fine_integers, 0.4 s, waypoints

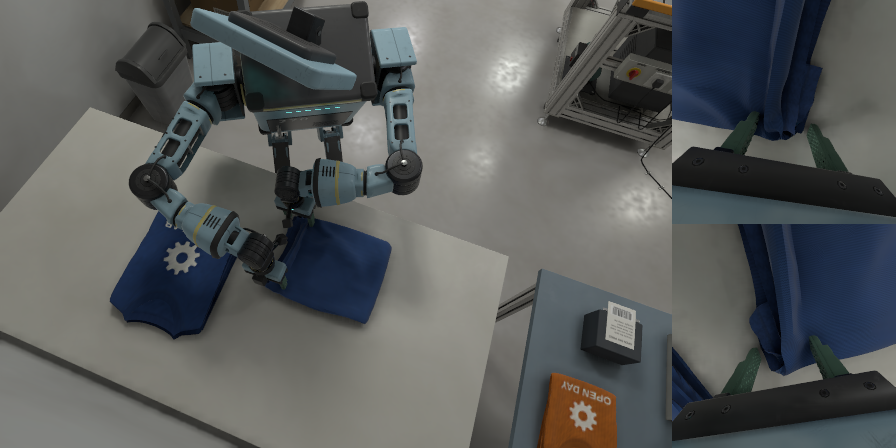R 566 -178 23, 9 8 -99, 50 86 11, 68. L 378 -70 23, 6 11 -99, -51 -85 -12, 67. Base. Camera 927 -90 1159, -41 10 -91, 16 99 4
56568,-17817,2329,7954,29700,1498,6750,37754,-6987,2322,-29127,8008,-412,6739,0,0,0

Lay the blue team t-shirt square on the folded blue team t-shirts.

56570,-17847,1752,7962,29683,1494,6749,37745,-7003,1777,-29140,8010,-429,6738,3,9,0
